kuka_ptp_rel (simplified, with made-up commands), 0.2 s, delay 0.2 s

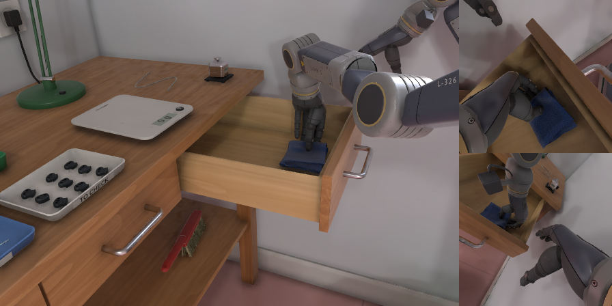R joints 87 25 -50 129 40 -105 -10, 356 -349 813, 0 0 -100, 100 0 0, 96, tips 15 -12 123, 21 106 124, 4 106 125, -13 107 122, -28 104 102. L joints -42 68 -15 20 27 -73 -46, 470 -237 691, 0 31 -95, 1 95 31, 26, tips 15 -27 124, 21 -68 126, 5 -68 125, -12 -65 121, -28 -66 109. Torso joints 435. Camera 259 604 1160, 40 -77 -49, -90 -43 -6

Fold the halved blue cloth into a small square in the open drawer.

L: PTP_REL {A1 1.87, A2 -2.89, A3 1.17, A4 8.10, A5 1.21, A6 -2.60, A7 0.10}
L: GRIP(37.5)
L: SET_thumb({thumb_x 0.0, thumb_y 8.6, thumb_z 0.1})
L: SET_index({index_x -0.1, index_y -8.9, index_z 0.0})
L: SET_middle({middle_x 0.1, middle_y -8.3, middle_z 0.0})
L: SET_ring({ring_x 0.0, ring_y -8.3, ring_z 0.0})
L: SET_little({little_x -0.1, little_y -9.0, little_z 0.0})
